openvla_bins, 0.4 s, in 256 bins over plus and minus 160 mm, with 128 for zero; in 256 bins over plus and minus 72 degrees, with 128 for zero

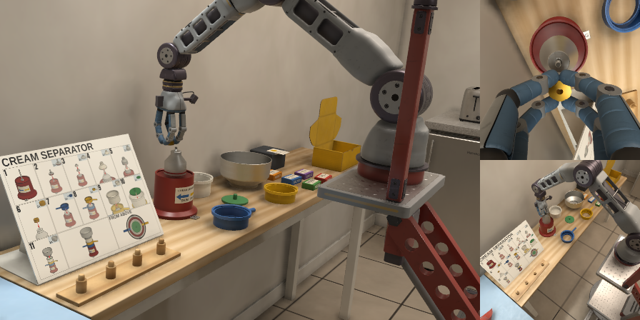R -213 -61 1739, -8 97 24, 64 24 -73, 0, tips 19 -8 146, 18 7 146, -18 9 145, -18 -10 146. Base. Camera 624, 8 -97 -25

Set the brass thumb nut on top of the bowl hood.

133 129 134 128 128 128 0 128 128 128 128 128 128 128 129 129 128 128 128 128 128 128
